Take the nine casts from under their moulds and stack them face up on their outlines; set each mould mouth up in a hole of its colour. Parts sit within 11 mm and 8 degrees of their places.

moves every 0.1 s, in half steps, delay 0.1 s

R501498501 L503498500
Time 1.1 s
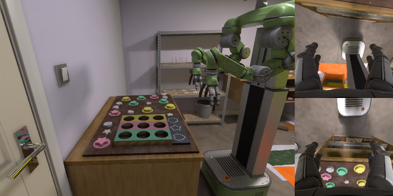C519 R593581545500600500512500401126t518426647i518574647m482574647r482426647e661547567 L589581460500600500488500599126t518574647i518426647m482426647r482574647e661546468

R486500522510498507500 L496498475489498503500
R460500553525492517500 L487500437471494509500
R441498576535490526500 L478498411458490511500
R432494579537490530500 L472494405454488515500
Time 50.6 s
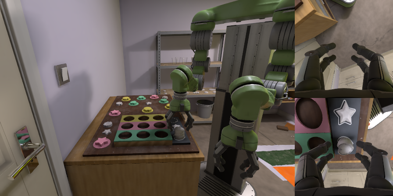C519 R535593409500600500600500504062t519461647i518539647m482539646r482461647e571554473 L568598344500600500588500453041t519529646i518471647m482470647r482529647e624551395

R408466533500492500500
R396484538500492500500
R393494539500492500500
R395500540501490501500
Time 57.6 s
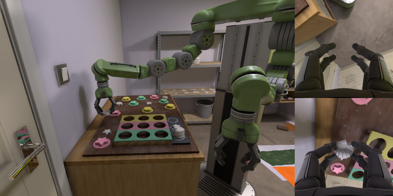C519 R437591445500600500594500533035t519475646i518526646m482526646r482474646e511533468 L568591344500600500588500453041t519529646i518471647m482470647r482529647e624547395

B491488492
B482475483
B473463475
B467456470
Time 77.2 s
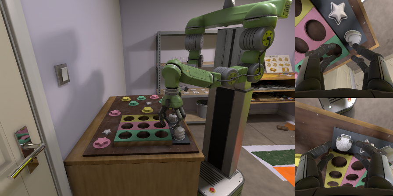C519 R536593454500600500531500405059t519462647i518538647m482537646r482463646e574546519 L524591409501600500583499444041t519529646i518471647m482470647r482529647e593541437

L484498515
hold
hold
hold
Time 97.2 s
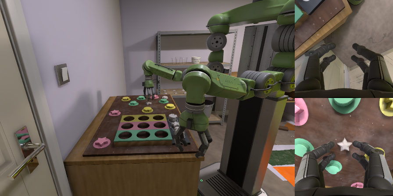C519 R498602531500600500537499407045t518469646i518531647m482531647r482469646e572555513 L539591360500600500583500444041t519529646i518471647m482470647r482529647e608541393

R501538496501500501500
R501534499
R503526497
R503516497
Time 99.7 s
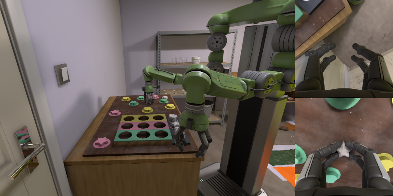C519 R498611530500600500537500407006t518487644i518510643m482520646r482478647e573559512 L539591360500600500583500444041t519529646i518471647m482470647r482529647e608541393

Ri500499500
R501478499
R501446499
R509424484
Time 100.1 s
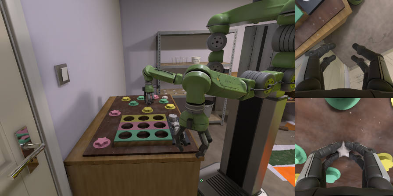C519 R498608530500600500537500407006t518487644i518510643m482520646r482478647e572557512 L539591360500600500583500444041t519529646i518471647m482470647r482529647e608541393

R519422458
R530438430
R539464411
R543486401500502497500
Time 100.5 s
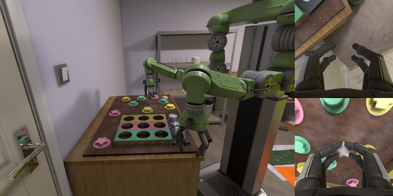C519 R502594520499600501537501407006t518487644i518510643m482520646r482478647e578551507 L539591360500600500583500444041t519529646i518471647m482470647r482529647e608541393

R542496398
R542500398
R544502400
R545500398
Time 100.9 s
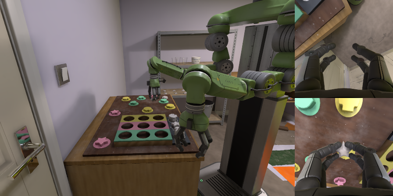C519 R510593499500600501537501407006t518487644i518510643m482520646r482478647e586550502 L539592360500600500583500444041t519529646i518471647m482470647r482529647e608541393

R544500397497502500500e526498480
R542500398e519506482
R542500398e512510481 Le499500499
R542500398e510502482
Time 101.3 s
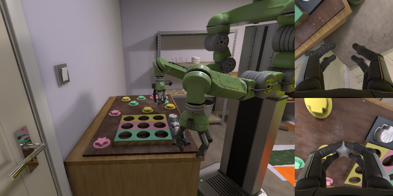C519 R519593478500600501536501407006t518487644i518510643m482520646r482478647e591551498 L539592360500600500583500444041t519529646i518471647m482470647r482529647e608541393

R544500400499502499500e507494480
R544500400e502494477
R544500400i500498499e496502475
R544500400e494502471
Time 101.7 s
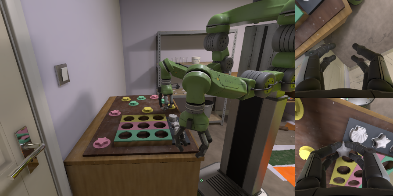C519 R527594457500600501535501406006t518487644i518510643m482520646r482478647e592551493 L539592360500600500583500444041t519529646i518471647m482470647r482529647e608541393

R544500400e492496466
R539498406e491492465
R535498419499502499500e490494467
R526498440
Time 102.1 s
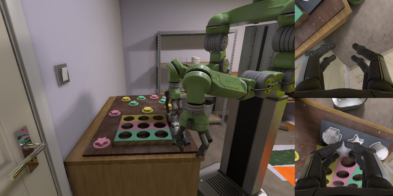C519 R536593437500600501535501406006t518487644i518510643m482520646r482478647e591549486 L539592360500600500583500444041t519529646i518471647m482470647r482529647e608541393

R515500468
R507498490
R503498500
hold
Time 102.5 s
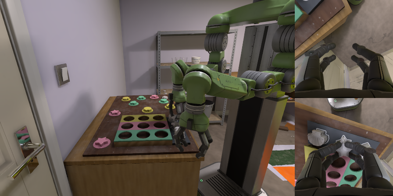C519 R538594430500600501534501406006t518487644i518510643m482520646r482478647e590549484 L539592360500600500583500444041t519529646i518471647m482470647r482529647e608541393

hold
hold
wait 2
R500500503
hold
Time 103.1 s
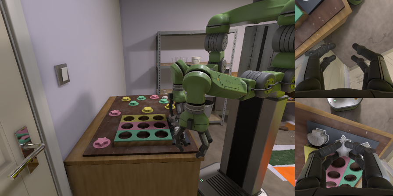C519 R538594430501600501534500406006t518487644i518510643m482520646r482478647e590549484 L539592360500600500583500444041t519529646i518471647m482470647r482529647e608541393

hold
hold
R502510504499500501500
R502522504
R502526504
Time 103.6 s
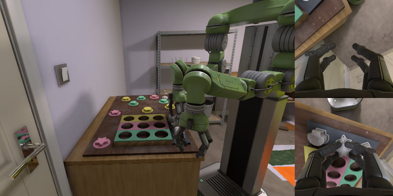C519 R538595431500600500534500406006t518487644i518510643m482520646r482478647e591551485 L539592360500600500583500444041t519529646i518471647m482470647r482529647e608541393

R503522503
R503516503
R501510501
R501504501r500513495
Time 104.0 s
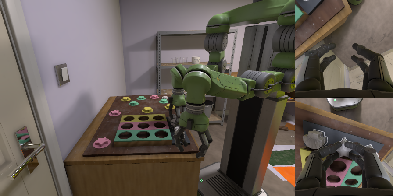C519 R538600431500600500534500406006t518487644i518510643m482520646r482478647e591553485 L539592360500600500583500444041t519529646i518471647m482470647r482529647e608541393

hold
hold
Rt500500501i500499500m500493498r500507498
R501500501t500499500i500499500m500499500r500500501
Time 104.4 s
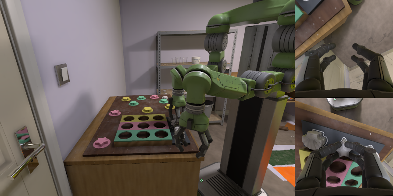C519 R538600431500600500534500406006t518487644i518510643m482520646r482478646e591553485 L539592360500600500583500444041t519529646i518471647m482470647r482529647e608541393

Ri500501500m500501500r500499500
Rt500498500i500502500m500502500r500499500
Rt500498500i500503500m500502500r500499500
Rt500497500i500504500m500503500r500498500
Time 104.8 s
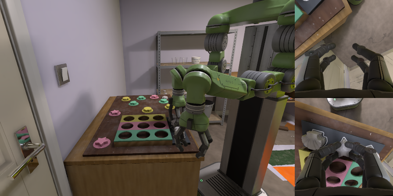C519 R538600431500600500534500406009t518486644i518511643m482522646r482476647e591553485 L539592360500600500583500444041t519529646i518471647m482470647r482529647e608541393

Rt500490501i500513502m500507500r500493500
Rt500489502i500514503m500506500r500495500
Rt500491502i500512503m500504500
Rt500495502i500507502m500501500
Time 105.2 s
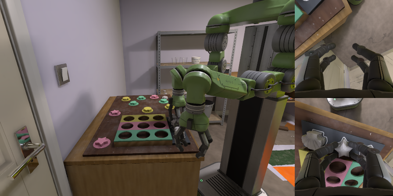C519 R538600431500600500534500406031t518475645i518523645m482528647r482471647e591553485 L539592360500600500583500444041t519529646i518471647m482470647r482529647e608541393

Rt500497501i500504501
hold
R501488501
R501470501
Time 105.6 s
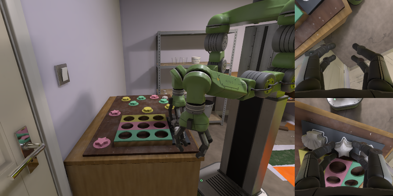C519 R538599431500600500534500406040t518472647i518528647m482529647r482471647e591553485 L539592360500600500583500444041t519529646i518471647m482470647r482529647e608541393

R501460501
R501460501
R501470501
R501484501
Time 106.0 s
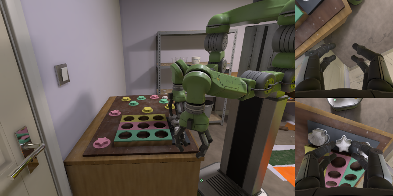C519 R538592431500600500534500406040t518472647i518528647m482529647r482471647e591548485 L539592360500600500583500444041t519529646i518471647m482470647r482529647e608541393

hold
hold
hold
B500501497
B502502490
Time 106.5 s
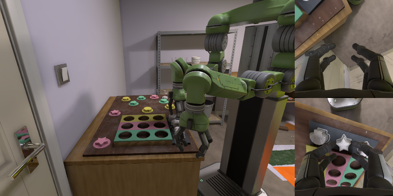C519 R538592431500600500534500406040t518472647i518528647m482529647r482471647e591548485 L539592360500600500583500444041t519529646i518471647m482470647r482529647e607541393

B504505479
B506508468
B507511457
B509513447
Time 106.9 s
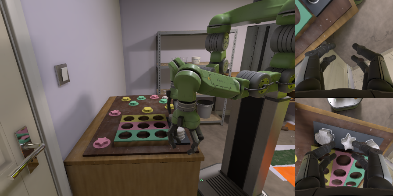C519 R535592437500600500526500403040t518472647i518528647m482529647r482471647e591548486 L529591366500600500578500437041t519529646i518471647m482470647r482529647e600541393

B511515438
B513516431
B514518425
B515519421
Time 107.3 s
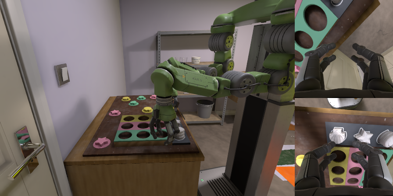C519 R529592452500600500506500400040t518472647i518528647m482529647r482471647e594548488 L510591383500600500564500423041t519529646i518471647m482470647r482529647e585541396

B516519419
B516519418
B515519418
B514519420
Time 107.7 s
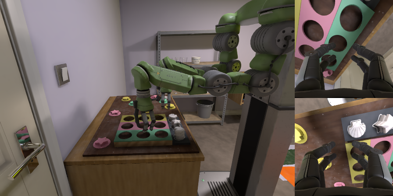C519 R526592470500600500482500402040t518472647i518528647m482529647r482471647e598548491 L491592408500600500544500410041t519529646i518471647m482470647r482529647e567541403

R504498501 B514518425
B513517431
B512515437
B510513445
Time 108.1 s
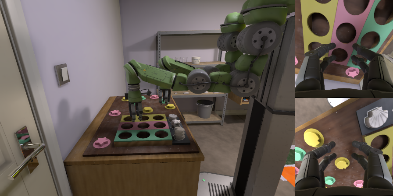C519 R527592486500600500463500407040t518472647i518528647m482529647r482471647e602548492 L480592433500600500525500403041t519529646i518471647m482470647r482529647e553541412

B508511454
B506508465
B504505476
B502503488
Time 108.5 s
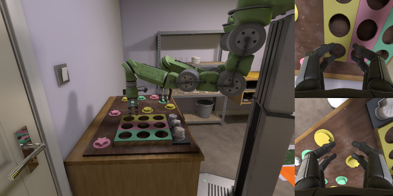C519 R529592495500600500453500412040t518472647i518528647m482529647r482471647e604548492 L476592447500600500514500401041t519529646i518471647m482470647r482529647e547541418

hold
hold
hold
hold
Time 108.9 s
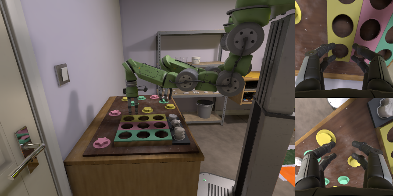C519 R529591495500600500452500412040t518472647i518528647m482529647r482471647e604548492 L476591448500600500514500401041t519529646i518471647m482470647r482529647e547541418

R502500504500498500500
R503500530500484500500t500494500i500506500m500506500r500495500
R505498558500466500500t500489500i500511500m500510500r500490500
R506498580500454500500
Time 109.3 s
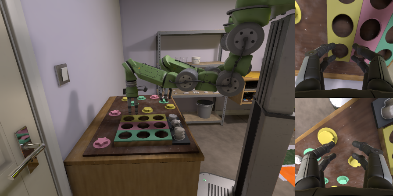C519 R529592501500600500463500407051t518466647i518533647m482533647r482467647e603549494 L476592448500600500514500401041t519529646i518471647m482470647r482529647e547541418

R507498592500446500500t500495500
R507498597501444501500
R507498597501442501500e485502532
R507500597501442501500e483496534
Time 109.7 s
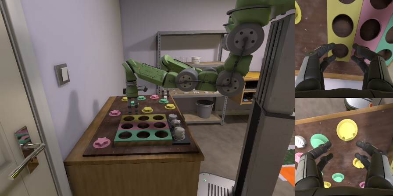C519 R530592521500600499502499400061t518461647i518539647m482538647r482461647e601551500 L476592448500600500514500401041t519529646i518471647m482470647r482529647e547541418

R507498597501442501500e481494536
R507498597503442500500e481496536
R507498597503442500500
R505500596503444500500
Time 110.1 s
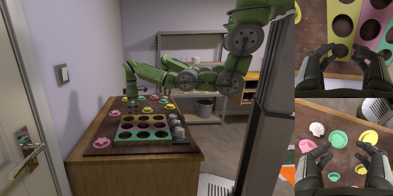C519 R531592542500600499543499410061t518461647i518539647m482538647r482461647e597549508 L476592448500600500514500401041t519529646i518471647m482470647r482529647e547541418

R505502593501446501500
R506506583501450501500
R505516569501458501500
R504532547503470500500
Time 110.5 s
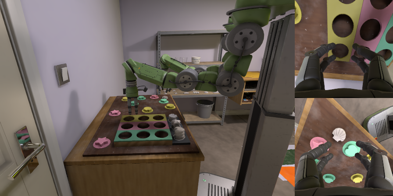C519 R532594560500600499571499430061t518461647i518539647m482539647r482461647e593551517 L476592448500600500514500401041t519529646i518471647m482470647r482529647e547541418

R504544525503482500500
R503536508
R500518500
hold
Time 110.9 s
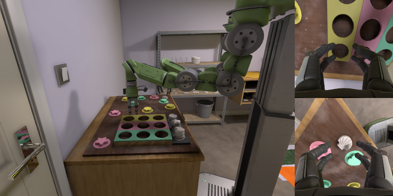C519 R532601563501600500577499436061t518461647i518539647m482539647r482461647e593555518 L476592448500600500514500401041t519529646i518471647m482470647r482529647e547541418

hold
hold
hold
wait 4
R505516497500502500500
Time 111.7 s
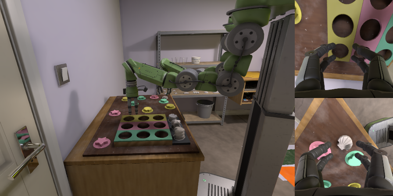C519 R532601563500600500577500436061t518461647i518539647m482539647r482461647e593555518 L476592448500600500514500401041t519529646i518471647m482470647r482529647e547541418

R508534497499504501500
R508540497
R506534500501502501500
R503526500
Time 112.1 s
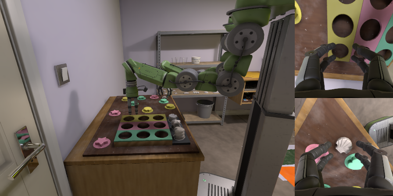C519 R533607563500600499576500434061t518461647i518539647m482539647r482461647e594559517 L476592448500600500514500401041t519529646i518471647m482470647r482529647e547541418

R501516499
R500506497
hold
hold
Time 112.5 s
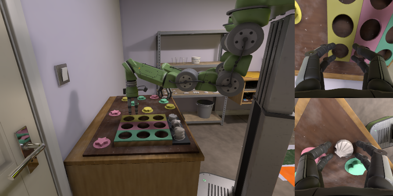C519 R533611563500600500575500434061t518461647i518539647m482539647r482461647e595560517 L476592448500600500514500401041t519529646i518471647m482470647r482529647e547541418

hold
Rt500506500i500494500m500494500r500506500
Rt500511500i500489500m500489500r500511500
Rt500512500i500488500m500488500r500512500
Rt500502500i500497500m500498500r500503500
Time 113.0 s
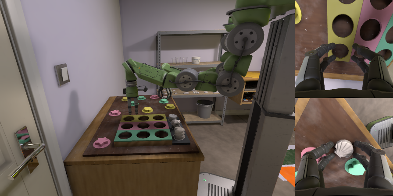C519 R533611563500600500575500434043t518471647i518530647m482530647r482470647e595560517 L476592448500600500514500401041t519529646i518471647m482470647r482529647e547541418

Rt500505498i500492498m500493498r500508498
Rt500509498i500487497m500487497r500513497
R503480500t500511498i500486497m500486497r500514497 L504498496
R503446497t500510498m500488497r500511497 L504498490
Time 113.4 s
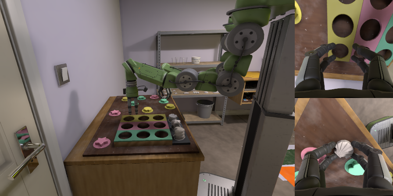C519 R533610563500600500575500434036t518473646i518525646m482526646r482476646e595559517 L476592448500600500514500401041t519529646i518471647m482470647r482529647e547541418

R502422486500510500500i500489497m500488497r500510497 L505498486
R502420464500528500500 L508498483
R502438443499544499500 L507498480
R505464429499554499500 L507498477
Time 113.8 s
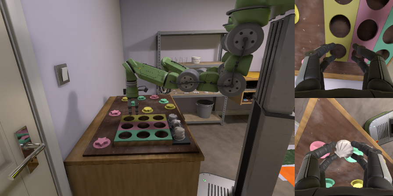C519 R533595557499600501563501422035t518474646i518525646m482526646r482476646e595553514 L477591445500600500514500401041t519529646i518471647m482470647r482529647e548542417

R504484420499560499500 L509500475
R504494418497564500500 L509500475
R504498420497564500500 L509500475
R504500420499562499500 L507498474
